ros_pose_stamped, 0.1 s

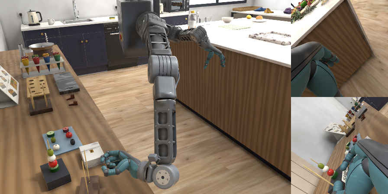R -236 -693 95, -99 -9 -5, -9 100 1, 13, tips 17 27 107, 17 67 108, 6 43 74, -10 40 66. L 460 -6 169, 0 0 -100, -100 0 0, 96, tips 15 12 123, 21 -106 124, 4 -106 125, -13 -107 122. Base. Camera -175 -1371 632, 14 90 -41, 99 -17 -4
right_pose: {position: {x: -0.2360, y: -0.6929, z: 0.0950}, orientation: {x: 0.038, y: -0.722, z: 0.028, w: 0.690}}
right_gripper: {position: 0.0132}
right_thumb: {thumb_x: 0.0169, thumb_y: 0.0268, thumb_z: 0.1067}
right_index: {index_x: 0.0171, index_y: 0.0670, index_z: 0.1083}
right_middle: {middle_x: 0.0061, middle_y: 0.0431, middle_z: 0.0742}
right_ring: {ring_x: -0.0103, ring_y: 0.0404, ring_z: 0.0659}
left_pose: {position: {x: 0.4595, y: -0.0062, z: 0.1691}, orientation: {x: -0.707, y: 0.707, z: 0.000, w: 0.000}}
left_gripper: {position: 0.0960}
left_thumb: {thumb_x: 0.0151, thumb_y: 0.0120, thumb_z: 0.1231}
left_index: {index_x: 0.0211, index_y: -0.1057, index_z: 0.1242}
left_middle: {middle_x: 0.0040, middle_y: -0.1063, middle_z: 0.1253}
left_ring: {ring_x: -0.0125, ring_y: -0.1068, ring_z: 0.1216}
base: {forward: 0.0000, left: 0.0000, turn_left: 0.000}

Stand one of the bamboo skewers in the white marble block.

right_pose: {position: {x: -0.2509, y: -0.6927, z: 0.0934}, orientation: {x: 0.038, y: -0.722, z: 0.028, w: 0.690}}
right_gripper: {position: 0.0130}
right_thumb: {thumb_x: 0.0170, thumb_y: 0.0270, thumb_z: 0.1067}
right_index: {index_x: 0.0168, index_y: 0.0668, index_z: 0.1082}
right_middle: {middle_x: 0.0060, middle_y: 0.0430, middle_z: 0.0743}
right_ring: {ring_x: -0.0103, ring_y: 0.0404, ring_z: 0.0658}
base: {forward: 0.0001, left: 0.0000, turn_left: 0.000}
